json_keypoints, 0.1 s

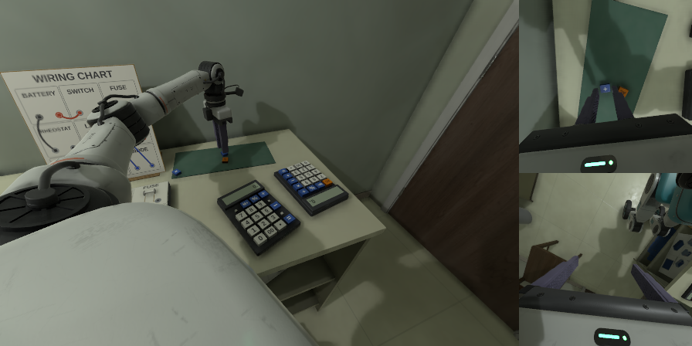R 300 -410 325, 0 0 -100, 0 100 0, 128. L 432 626 41, 0 -1 -100, -13 -99 1, 32. Base. Head 49 40. Camera 126 64 435, 51 57 -64, 75 -66 0
{"right": {"points": [300.2, -410.0, 444.9, 300.3, -483.8, 324.9, 300.3, -335.8, 325.0]}, "left": {"points": [431.8, 627.7, 161.2, 428.2, 600.5, 41.5, 435.0, 652.0, 40.9]}, "base": [0.0, 0.0, 0.000], "head": [0.849, 0.699]}

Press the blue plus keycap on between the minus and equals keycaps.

{"right": {"points": [300.3, -410.0, 444.9, 300.3, -483.9, 324.8, 300.3, -335.9, 324.9]}, "left": {"points": [434.0, 626.9, 158.2, 430.0, 601.2, 38.2, 437.3, 652.7, 38.2]}, "base": [-0.1, 0.0, 0.000]}
